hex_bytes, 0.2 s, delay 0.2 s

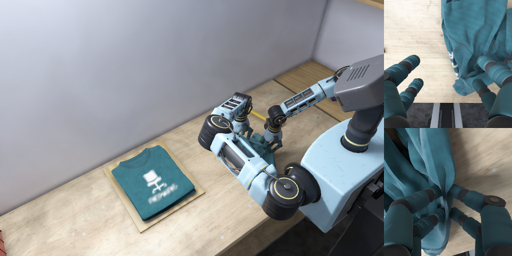R 332 1098 945, 0 100 0, 99 0 13, 1, tips 18 -10 129, 19 7 128, -19 8 128, -19 -8 129. L 161 976 896, 0 100 0, 83 0 56, 74, tips 19 46 131, 19 -44 131, -19 -44 131, -19 44 131. Base. Camera 2049, -3 71 71, 100 5 0

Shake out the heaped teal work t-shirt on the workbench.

80685A7BF80A801884FFF8008008008008008008008008008008008007E284482F80080080077C8007D07F980083F7FF8008318008007CF800800800800
